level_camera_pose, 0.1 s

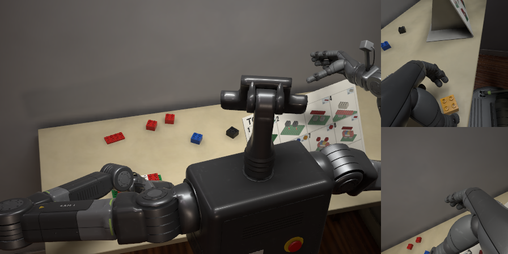R 370 914 1265, -87 43 24, 27 1 96, 96, tips 15 -12 123, 21 106 124, 4 106 125, -13 107 122, -28 104 102. L -20 1246 1001, 35 89 -29, -65 0 -76, 60, tips 15 -9 124, 24 -84 125, 6 -84 126, -10 -40 66, -21 -39 60. Base. Camera 1297, 2 67 74, 100 -3 0
R592728566413543524527501596096t500500500i500500500m500500500r500500500l500500500 L495812500535589471435500424060t500500500i500500500m500500500r500500500l500500500 B500500500

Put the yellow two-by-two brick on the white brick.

L495815500535589471435500424053t500495501i500504501m500504500r500500499l501500499
